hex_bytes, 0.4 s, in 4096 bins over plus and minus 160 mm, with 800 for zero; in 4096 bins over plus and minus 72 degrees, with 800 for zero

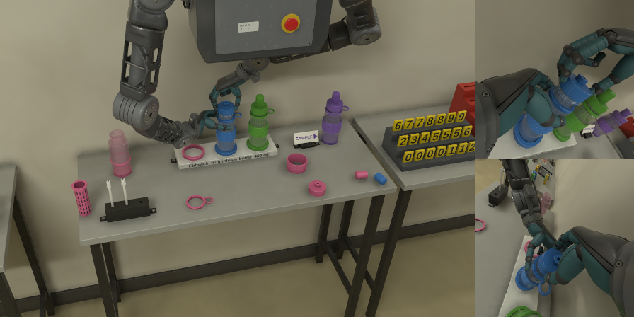R -25 1001 1573, 0 100 3, -100 0 6, 52, tips 15 15 124, 24 81 125, 6 81 125, -10 44 55. L -29 1068 1572, 92 31 24, 25 0 -97, 60, tips 15 -10 124, 23 -85 125, 7 -85 125, -10 -41 58. Base. Camera 1213, 1 62 79, 100 -1 0

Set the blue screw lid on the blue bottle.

7FB7F788C8008008009C480080080080080080080080080080080080080080080080080080087E8008008008008008008008008007FF7F07E2800800800
